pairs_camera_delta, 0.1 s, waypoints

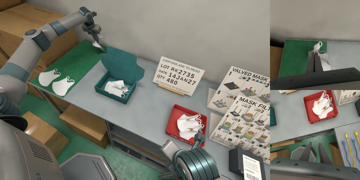R 142 281 540, -1 39 92, 68 68 -28, 31. L -321 -419 1084, 1 29 96, 97 22 -8, 2. Base. Camera 750, 7 -60 -80

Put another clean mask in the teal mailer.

R: position x=+1 y=+0 z=+0 rotation rx=+0.2 ry=+0.4 rz=-0.2 | L: position x=-17 y=+23 z=-69 rotation rx=+0.3 ry=+4.9 rz=+7.6 grip=+2 | base forward=+0 left=+0 turn_left=+0.0
